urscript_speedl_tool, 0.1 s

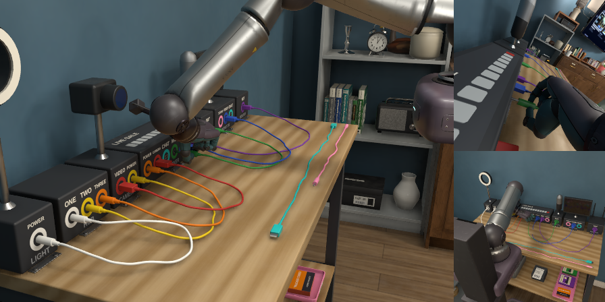R -77 366 1043, -4 92 40, 46 -33 82, 2, tips 15 34 106, 18 57 109, 7 46 63, -11 44 55, -22 42 50. Base. Camera 1196, 0 32 95, 100 0 0

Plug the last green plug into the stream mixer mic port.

speedl(in_tool([0.017, -0.005, -0.001, -0.29, 0.02, -0.06]), a=5)
rq_move(255)
set_thumb([0.000, 0.000, 0.000])
set_index([0.000, 0.000, 0.000])
set_middle([0.000, 0.000, 0.000])
set_ring([0.000, 0.000, 0.000])
set_little([0.000, 0.000, 0.000])
set_base([0.000, 0.000, 0.00])
